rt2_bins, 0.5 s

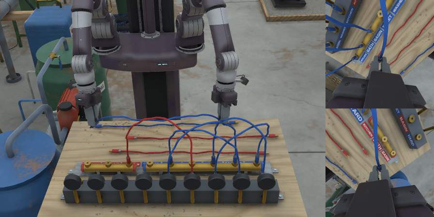R 511 -163 173, 20 7 -98, 91 -40 15, 12. L 495 317 174, 13 -4 -99, -89 -44 -10, 11. Base. Camera 1737 240 1084, -82 -9 -57, -8 100 -5

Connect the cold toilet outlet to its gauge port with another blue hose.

0 146 133 153 188 106 90 255 144 101 153 69 104 157 255 128 128 128
